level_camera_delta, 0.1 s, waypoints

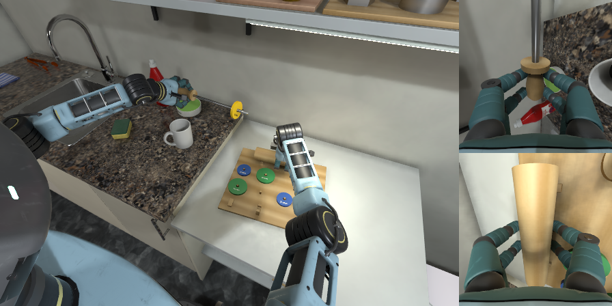R 194 665 573, 13 92 37, -30 39 -87, 43, tips 19 -29 130, 19 30 131, -19 30 131, -19 -29 131. L -176 459 724, 41 53 74, -26 85 -47, 17, tips 19 16 131, 19 -17 131, -19 -20 131, -19 19 131. Base. Camera 705, -2 74 68, 100 3 0

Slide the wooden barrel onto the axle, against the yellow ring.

R500470500500499501485t500521494i500467488m500467488r500532488 L500500500499500500486t500472485i501543468m500547464r501455468 B499500500
